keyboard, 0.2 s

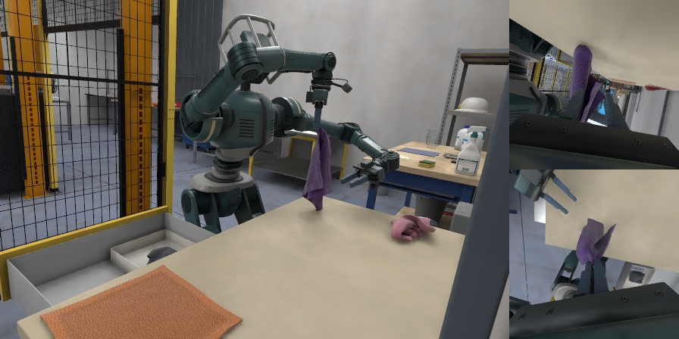R 218 98 1092, 1 100 0, -19 0 -98, 3. L 366 292 1119, -84 37 -39, 42 0 -91, 37. Base. Camera 568, 2 24 97, 100 -8 0

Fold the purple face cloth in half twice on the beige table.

R> x3 L> a12 f4 s1 k1 q6 j2
